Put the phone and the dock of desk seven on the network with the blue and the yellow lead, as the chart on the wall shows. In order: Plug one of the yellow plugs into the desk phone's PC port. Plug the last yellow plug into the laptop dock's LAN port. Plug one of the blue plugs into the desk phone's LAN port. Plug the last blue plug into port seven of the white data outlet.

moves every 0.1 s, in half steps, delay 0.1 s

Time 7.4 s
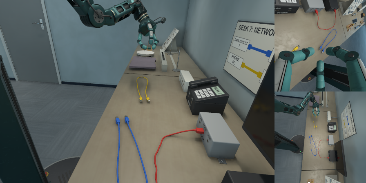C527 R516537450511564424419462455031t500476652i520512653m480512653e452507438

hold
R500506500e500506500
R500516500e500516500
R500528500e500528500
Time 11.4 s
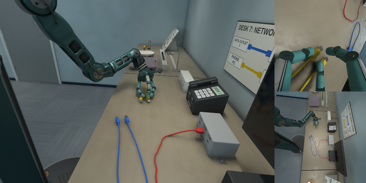C527 R517602439511564424419462455031t500476652i520512653m480512653e449567430

R500518498t500504500i495497500m504498500
R498512498t500504500m504498500
R498510498t500504501i495497500m504498501
R498510498t500503501i495497500m504498500
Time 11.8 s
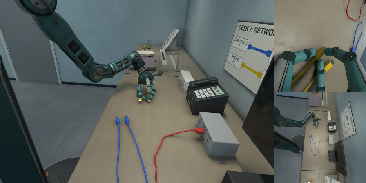C527 R518606439512564424419463455021t500481651i517510653m484509652e449567429

Rt500498501i495497500m499500500
R498510498i495497500
R498512498i495497500
Ri495497499
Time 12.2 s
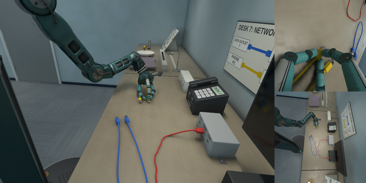C527 R518606438512564424419463455014t500483651i511506653m486508652e449567429

Ri495497499
Ri495497500
Rt500499501i498499499m501499500
Rt500503499i494496495m506497497
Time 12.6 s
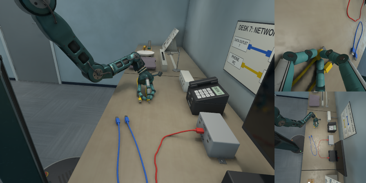C527 R518606438512564424419463455011t500483651i506504653m486508652e449567429

R497512497t500507497i490494492m510494495
Ri489494493m510494495
R496506499
R498482498
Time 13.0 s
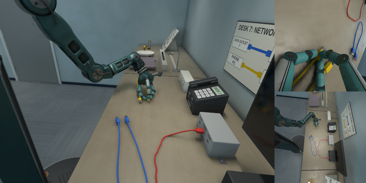C527 R518606438512564424419463455009t500484651i506503652m487508651e448567429

R503456497502496502500i490494494
R515444489500480502500t500506498i496498498m508495496
R525452481500462502500t500505499i499500500m507496497
R532472472500452500500t500505498
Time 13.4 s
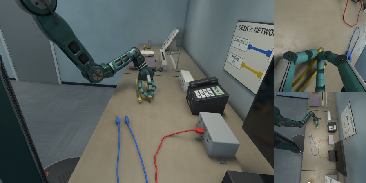C527 R520598437518564426424461448006t500484651i502501650m487508651e448568428

R537488471500448500500m507495497
R539498471500448500500m507495496
R539498471500446500500m506494496
R537498469500446500500m506494496
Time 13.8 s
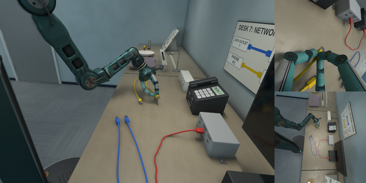C527 R528596432543565437448462424006t500484652i503501651m487508652e443573419

R537498469500446500500i499499499m506494496
R539496469500446500500m506494496
R539496471500446500500i500499500m506494497
R539498471500446502500m506494496
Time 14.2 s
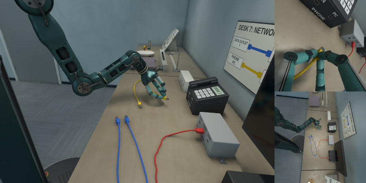C527 R536595426564565459480462410007t500484652i503502650m487508652e440576410

R541498470500448500500m506493496
R547500471500450500500t500506497m506493496
R553506472500454500500i501500500m506493496
R555516481500470500500i501500500m506493496
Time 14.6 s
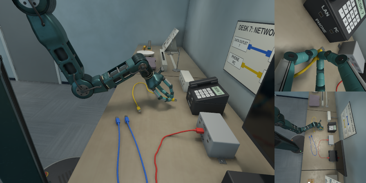C527 R546595421574565484513462409007t500484651i503502651m487508652e443575404

R552520488500486500500m506493496
R531516496m506493496
R513504499500498500500t499507497i499499500m507492495
Rt499506497i500499500m506493496
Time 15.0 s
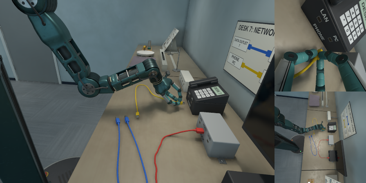C527 R554598419575565491523462410007t500484651i504502651m487508652e451572402

R498498500m506493496
Rm506493496
R502500500500500498500m506493496
R512498502500498492500m506493496
R520498502501496486500m506493496
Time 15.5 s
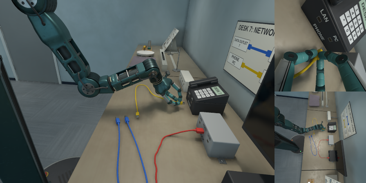C527 R554598419576565492523462410007t500484651i503502651m487508652e452572402

R524496501501496486500m506493496
R525496499501496488500m506493496
R521498498m506493496
R515500499m506493496
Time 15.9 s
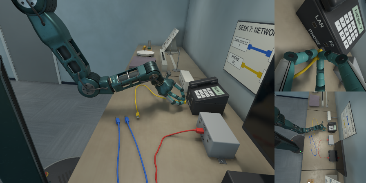C527 R559597419581558494522460411007t500484651i503502651m487508652e452572402

R512500501m506493496
R510500500m506493496
R511500498m506493496
R511498498m506493496
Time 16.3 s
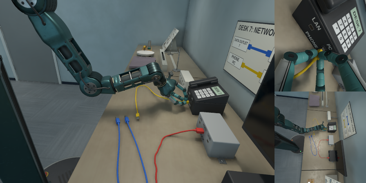C527 R562597419582557494522460411007t500484651i503502651m487508652e454571402

Rm506493496
Ri500499500m506492496
Rt499507497i499499500m507492495
Rt499508496i498498499m508491494
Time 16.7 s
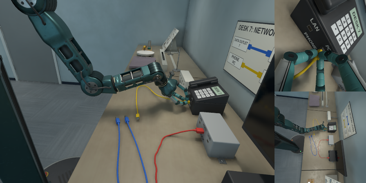C527 R563597419582557494522460411007t500484651i503502651m487507651e455570402

Rt499509496i498498499m509490494
R504502501t499515492i488492492m516485488
R506502499t499525485i477486480m527479477
R506502499t499532477i469481468m535475464
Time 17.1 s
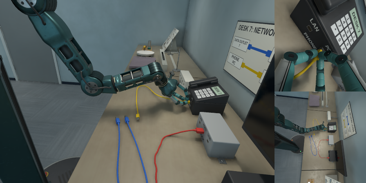C527 R563597419582557494522460411005t500484651i503501650m488507651e455570402

R506504499t499531478m535475465
R506506499t500518490i482489486m522484484
R506508499t500501499i499499499m502498499
Rt500499500i502501500m499500500
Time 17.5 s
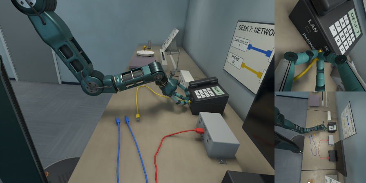C527 R564596419582557494521460411004t500485651i501501650m488507651e456570402

R502504500t500498500i502501500m499501500
R498500500500500500500t500499500i503502501m499501500
R494500501t500498500i503502501m498501500
R492500500t500492500i511506501m493504500
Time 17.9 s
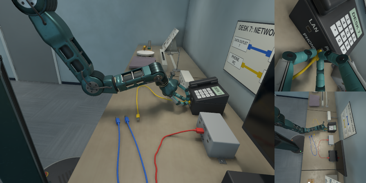C527 R564597419582557494522460411010t500482651i504502650m485509651e456570402

R489500502499500504500t500490501i515509502m494504501
R489500502500502508500t500495501m496502501
R485500503500502510500t500500501i508505501
R485502503499504512500t500504501i497498501m503498501
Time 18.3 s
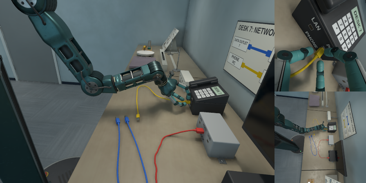C527 R562597419580560494522461411031t500473652i518510652m480512652e455570402

R485506501500502510500t500504500i496498500m504498500
R492506500499502506500t500505500m504497500
R496506499t500505500i495497500m505497500
Rt500505500
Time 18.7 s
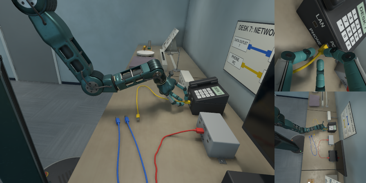C527 R559598419576564492523461411022t500479652i515509652m483510653e455570402

R502502500t500505500i496498500m505497500
Rt500505500i495497500m505497500
R502500500t500505500i495497500m505497500
R502500498t500505500i499500500m505497500
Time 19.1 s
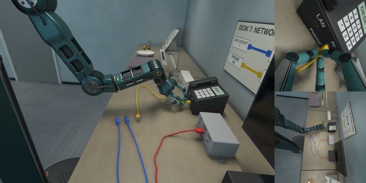C527 R560598419576564492523461411009t500485653i510506653m489506653e456570402

R504500499t500505500m505497499
R506500499t500502499i497498499m502499499
R511498498t500508496i489493494m510494494
R515498497500500500500t500509496i488493494m511494494
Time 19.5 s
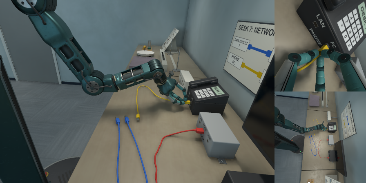C527 R560598419576564492523461411006t500487653i509505653m491505653e456570402

R519498498t500507497i491495496m509495495
R523498499
R529500498
R533502497i495497497
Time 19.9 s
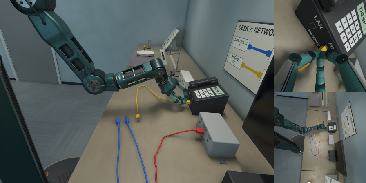C527 R561598419576565492524462411000t500490652i504502651m491505653e458569402

R538502496
R542502495
R540504494
R531504496
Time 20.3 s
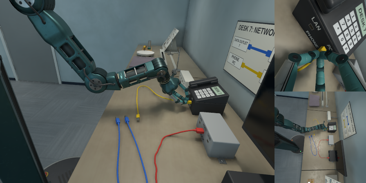C527 R563597419575566492524462411001t500490652i504502651m490506653e460567402

R519506498
R506506499
R496508501
R492508500
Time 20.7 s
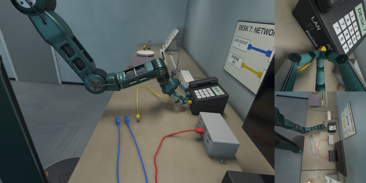C527 R562597419576565492523462411000t500490652i504502651m491505653e459568402

R491506502
R491506502
hold
R496506501
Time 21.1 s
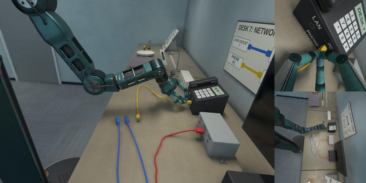C527 R561597419577564492523461411000t500490652i504502651m493504652e457569402

Rt500505497i493496496m508495495
Rt500506497m510494495
Rt500505497i493496496m508495495
R498506500t500498499i502501499m500500498
Rt500489501i512507501m491505500
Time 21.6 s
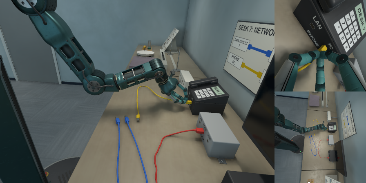C527 R561597419577564492523461411000t500491652i505503651m493504652e457569402

Rt500486501i515509501m487508500
Rt500488501m486508501
Rm493504501
Rt500499500
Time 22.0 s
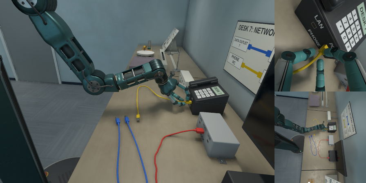C527 R561598419576564492523462411026t500477652i518510652m482511652e457569402

hold
hold
R502500500
R496490501
R479470502
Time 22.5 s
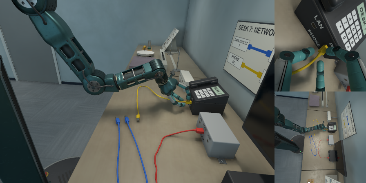C527 R561598419576564492523462411031t500476652i520512652m479512653e457569402

R457456511500508500500
R434452531500524500500
R415460552500540500500
R404470566500554500500
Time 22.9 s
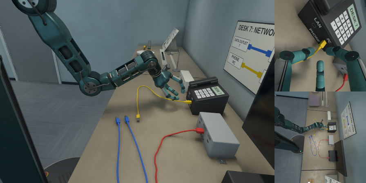C527 R551589423575564484514462409031t500476652i520512652m479512653e452572404

R401478573500564500500
R400484575500568500500
R401492573500566500500
R405500570500564500500
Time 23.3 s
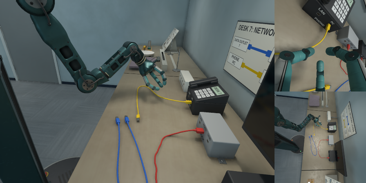C527 R530585437561564454473462412031t500476652i520512652m479512653e443574415

R410512567500562500500
R415522564500558500500
R425526556500552500500
R440522542500540500500
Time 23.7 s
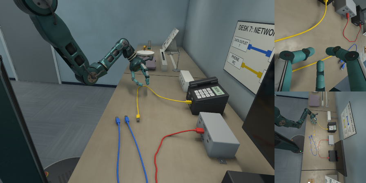C527 R511588450537564433440461430031t500476652i520512652m479512653e441571428

R459516528500528500500
R481508512
R495502503502504500500
hold
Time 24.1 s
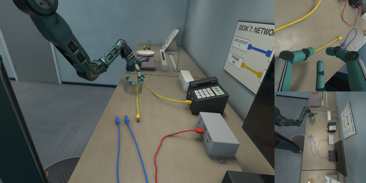C527 R504591454525564427429461441031t500476652i520512652m479512653e441568435

hold
hold
B500500499
B497500492
B492500477
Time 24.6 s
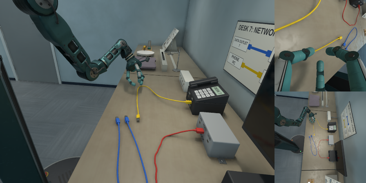C527 R504591454525564428429462441031t500476652i520512652m479512653e441568434

R501500496 B485501460
R499498494 B480501448
B476501442
R498498498 B475501440
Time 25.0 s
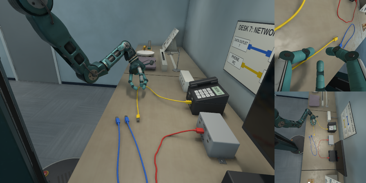C527 R507591438516564425422462450031t500476652i520512652m479512653e442568426

B475501441
B479500449
B484500461
B490500475
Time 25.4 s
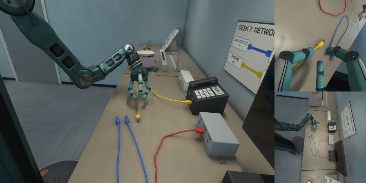C527 R505591412502564424414462465031t500476652i520512652m479512653e439568412

R501502504 B496500488
hold
R501500504
hold
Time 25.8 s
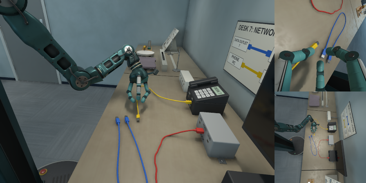C527 R504591407499565424413462469031t500476652i520512652m479512653e438568410

hold
hold
hold
hold
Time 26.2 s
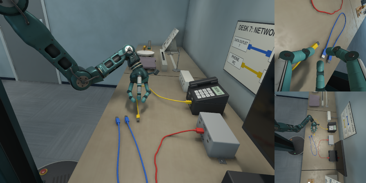C527 R504591407499564424413462469031t500476652i520512652m479512653e438568410

hold
R500502500
R500510500e500510500
R500522500e500524500
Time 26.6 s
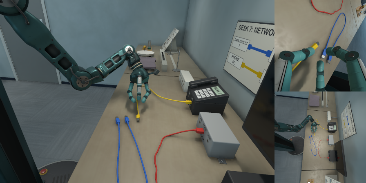C527 R504591407499564424413462469031t500476652i520512652m479512653e438568409

R500528500e500530500
R500520500e500522500
R500508500
hold
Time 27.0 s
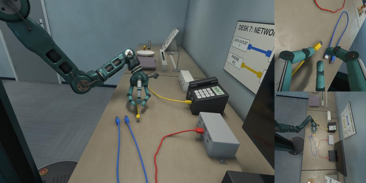C527 R504595406499564423413462469031t500476652i520512652m479512653e438573409

hold
hold
R501514478
R499526459
